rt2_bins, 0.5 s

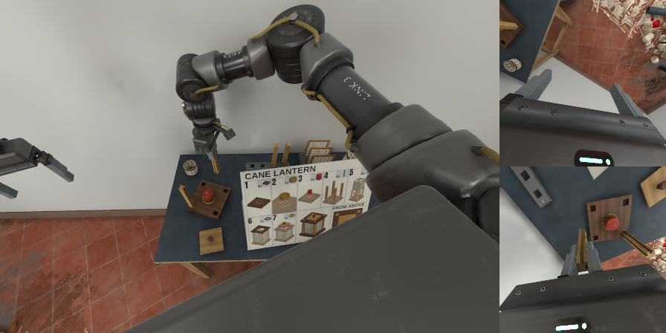R 568 -85 190, -1 0 -100, -78 62 1, 15. L 540 340 311, 0 0 -100, 2 100 0, 110. Base. Camera 118 -29 712, 54 -24 -81, -40 -92 0

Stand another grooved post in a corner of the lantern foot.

0 130 172 94 129 127 117 254 128 128 128 128 128 128 0 128 128 128
